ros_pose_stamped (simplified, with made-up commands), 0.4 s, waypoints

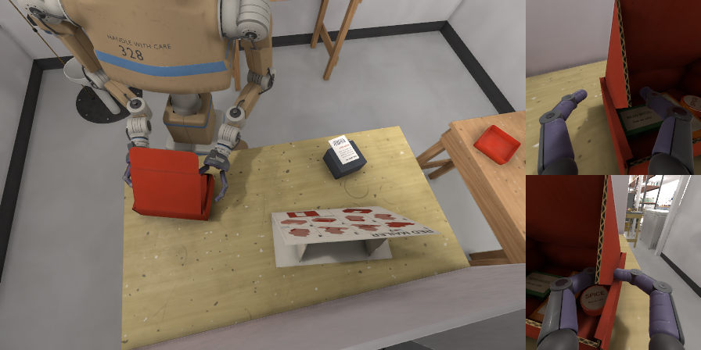R 410 -71 86, 97 21 -15, 21 -98 -1, 0, tips 0 -9 130, 0 7 130. L 410 151 88, 95 -26 -16, -26 -97 0, 80, tips 0 49 146, 0 -48 146. Base. Camera 678 329 889, -40 2 -91, -6 100 5
right_pose: {position: {x: 0.4102, y: -0.0707, z: 0.0864}, orientation: {x: -0.755, y: -0.079, z: -0.646, w: 0.072}}
right_gripper: {position: 0.0000}
right_thumb: {thumb_x: 0.0000, thumb_y: -0.0087, thumb_z: 0.1304}
right_index: {index_x: 0.0000, index_y: 0.0071, index_z: 0.1303}
left_pose: {position: {x: 0.4102, y: 0.1509, z: 0.0876}, orientation: {x: 0.755, y: -0.101, z: 0.643, w: 0.085}}
left_gripper: {position: 0.0804}
left_thumb: {thumb_x: 0.0000, thumb_y: 0.0488, thumb_z: 0.1461}
left_index: {index_x: 0.0000, index_y: -0.0482, index_z: 0.1465}
base: {forward: 0.0000, left: 0.0000, turn_left: 0.000}

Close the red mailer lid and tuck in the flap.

right_pose: {position: {x: 0.4102, y: -0.0697, z: 0.0837}, orientation: {x: -0.756, y: -0.083, z: -0.645, w: 0.074}}
right_thumb: {thumb_x: 0.0000, thumb_y: 0.0023, thumb_z: 0.1214}
right_index: {index_x: 0.0000, index_y: -0.0069, index_z: 0.1233}
left_pose: {position: {x: 0.3714, y: 0.1691, z: 0.0998}, orientation: {x: 0.755, y: -0.099, z: 0.643, w: 0.084}}
left_gripper: {position: 0.0811}
left_thumb: {thumb_x: 0.0000, thumb_y: 0.0488, thumb_z: 0.1455}
left_index: {index_x: 0.0000, index_y: -0.0484, index_z: 0.1466}
base: {forward: 0.0001, left: -0.0002, turn_left: 0.001}
